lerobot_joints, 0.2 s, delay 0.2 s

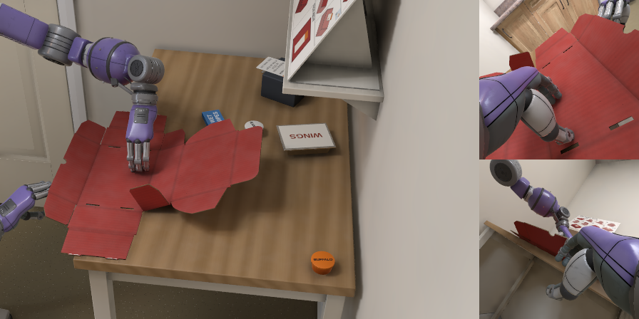R joints 21 50 -47 105 30 33 -2, 374 -78 746, 58 61 -54, 38 39 84, 45, tips 15 17 124, 21 77 125, 4 76 126, -12 74 122. L joints 80 23 -45 72 77 -78 -58, 563 60 798, 1 0 -100, -5 100 0, 59, tips 15 -10 125, 21 -86 125, 4 -83 125, -12 -85 122. Torso joints 379. Base. Camera 897 -1270 1892, -5 78 -63, 99 9 4
{"right_j1.pos": 21.0, "right_j2.pos": 49.5, "right_j3.pos": -46.7, "right_j4.pos": 104.6, "right_j5.pos": 29.6, "right_j6.pos": 32.6, "right_j7.pos": -2.2, "right_grip.pos": 47, "right_thumb_x.pos": 14.7, "right_thumb_y.pos": 16.7, "right_thumb_z.pos": 124.3, "right_index_x.pos": 21.2, "right_index_y.pos": 76.6, "right_index_z.pos": 125.3, "right_middle_x.pos": 3.7, "right_middle_y.pos": 76.3, "right_middle_z.pos": 125.5, "right_ring_x.pos": -12.4, "right_ring_y.pos": 74.4, "right_ring_z.pos": 121.6, "left_j1.pos": 79.7, "left_j2.pos": 22.6, "left_j3.pos": -44.8, "left_j4.pos": 72.3, "left_j5.pos": 76.7, "left_j6.pos": -78.3, "left_j7.pos": -57.5, "left_grip.pos": 62, "left_thumb_x.pos": 15.2, "left_thumb_y.pos": -10.0, "left_thumb_z.pos": 124.8, "left_index_x.pos": 21.2, "left_index_y.pos": -86.1, "left_index_z.pos": 125.4, "left_middle_x.pos": 4.0, "left_middle_y.pos": -82.5, "left_middle_z.pos": 125.3, "left_ring_x.pos": -12.3, "left_ring_y.pos": -84.8, "left_ring_z.pos": 121.5, "t1.pos": 379.3, "forward.pos": 0.0, "left.pos": 0.0, "turn_left.pos": 0.0}

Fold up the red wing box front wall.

{"right_j1.pos": 19.8, "right_j2.pos": 53.4, "right_j3.pos": -33.7, "right_j4.pos": 122.5, "right_j5.pos": 39.4, "right_j6.pos": 3.8, "right_j7.pos": -5.1, "right_grip.pos": 47, "right_thumb_x.pos": 15.0, "right_thumb_y.pos": 16.4, "right_thumb_z.pos": 125.0, "right_index_x.pos": 21.3, "right_index_y.pos": 77.3, "right_index_z.pos": 125.3, "right_middle_x.pos": 3.7, "right_middle_y.pos": 76.6, "right_middle_z.pos": 125.6, "right_ring_x.pos": -12.3, "right_ring_y.pos": 78.7, "right_ring_z.pos": 121.6, "left_j1.pos": 79.0, "left_j2.pos": 22.4, "left_j3.pos": -45.3, "left_j4.pos": 71.1, "left_j5.pos": 76.1, "left_j6.pos": -77.7, "left_j7.pos": -58.3, "left_grip.pos": 43, "left_thumb_x.pos": 16.0, "left_thumb_y.pos": -21.2, "left_thumb_z.pos": 123.8, "left_index_x.pos": 20.6, "left_index_y.pos": -77.6, "left_index_z.pos": 124.9, "left_middle_x.pos": 4.0, "left_middle_y.pos": -80.7, "left_middle_z.pos": 124.5, "left_ring_x.pos": -12.4, "left_ring_y.pos": -84.6, "left_ring_z.pos": 121.5, "t1.pos": 378.9, "forward.pos": 0.1, "left.pos": 0.2, "turn_left.pos": 0.0}
